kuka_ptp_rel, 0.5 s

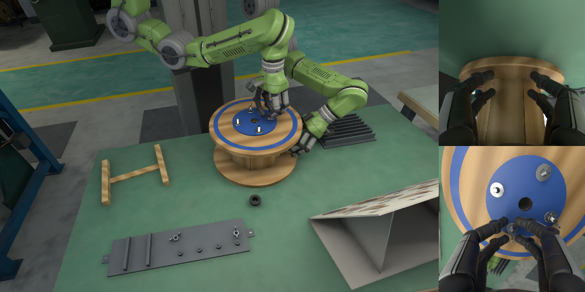R joints -42 -29 81 59 124 143 -25, 357 50 189, 0 0 -100, -98 -19 0, 9, tips 19 -13 146, 18 12 146, -18 13 146, -18 -13 146. L joints 12 -9 35 59 162 141 -84, 386 116 44, -27 -64 -72, 92 -39 -1, 60, tips 18 38 146, 18 -38 146, -18 -38 147, -18 38 147. Torso joints 804. Base. Camera 887 -326 660, -68 25 -68, 42 90 -9

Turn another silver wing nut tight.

R: PTP_REL {A1 -0.10, A2 -0.92, A3 4.31, A4 -1.75, A5 -2.72, A6 3.48, A7 -2.61}
R: GRIP(12.0)
R: SET_middle({middle_x 0.0, middle_y -2.1, middle_z -0.4})
R: SET_ring({ring_x 0.0, ring_y 1.7, ring_z -1.0})
L: GRIP(59.1)
